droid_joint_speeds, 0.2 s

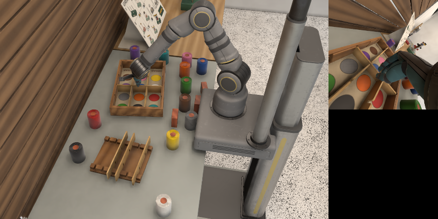R joints 20 27 25 117 109 -54 -52, 465 -96 885, 2 -7 -100, 29 -95 7, 8, tips 12 28 104, 17 49 105, 3 48 105. Torso joints 541. Base. Camera 138 1010 1878, 13 -69 -71, -98 -18 0

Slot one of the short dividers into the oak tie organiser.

[-0.29, -0.28, 0.35, 0.24, 0.01, 0.13, -0.24, 0.86, 0.000, 0.000, 0.000, -0.001, 0.007, 0.000, 0.000, 0.016, 0.000, 0.000, 0.000, 0.000, 0.00]
